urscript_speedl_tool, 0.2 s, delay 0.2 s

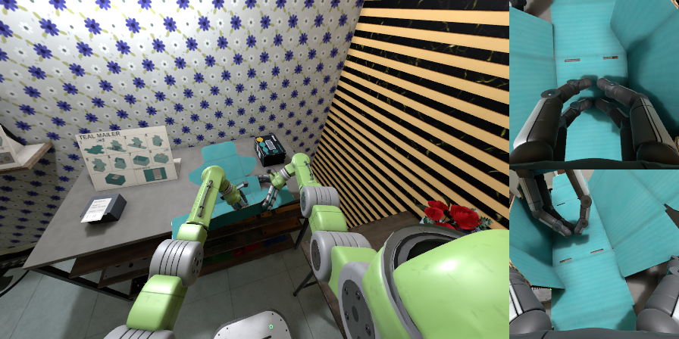R 25 693 532, -74 64 -22, -16 16 98, 126, tips 19 -102 127, 18 102 128, -18 102 129, -18 -102 129. L -59 701 473, 40 91 12, 28 0 -96, 6, tips 18 11 146, 18 -11 147, -18 -11 147, -18 10 147. Base. Camera 1527, 0 70 71, 100 0 0

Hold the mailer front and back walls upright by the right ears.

speedl(in_tool([0.022, -0.022, 0.019, 0.01, 0.18, -0.05]), a=5) # right
rq_move(0) # right
set_thumb([0.000, 0.000, 0.000]) # right
set_index([0.000, 0.000, 0.000]) # right
set_middle([0.000, -0.050, 0.032]) # right
set_ring([0.000, 0.050, 0.032]) # right
speedl(in_tool([0.000, 0.000, 0.000, 0.00, 0.00, 0.00]), a=5) # left
rq_move(242) # left
set_thumb([0.000, 0.000, 0.000]) # left
set_index([0.000, 0.000, 0.000]) # left
set_middle([0.000, 0.000, 0.000]) # left
set_ring([0.000, 0.005, 0.000]) # left
set_base([0.000, 0.000, 0.00])
